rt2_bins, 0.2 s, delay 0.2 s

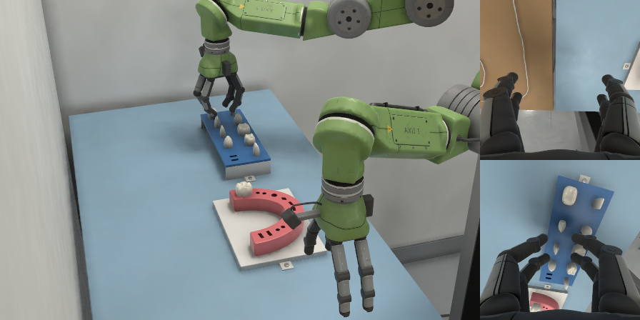R 534 -339 931, 0 1 -100, -92 -38 0, 36, tips 18 -26 147, 18 26 147, -18 26 147, -18 -26 146. L 426 397 988, 0 0 -100, 14 -99 0, 126, tips 18 74 147, 18 -74 147, -18 -74 147, -18 74 147. Base. Camera 666 1193 1677, -10 -86 -51, -99 13 -2

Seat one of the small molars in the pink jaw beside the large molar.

0 130 113 114 130 128 111 181 128 128 128 128 128 128 128 128 128 128 128 128 128 128 128 128 128 128 0 128 128 128 128 128 128 128 128 128 128 128 128 128 128 128
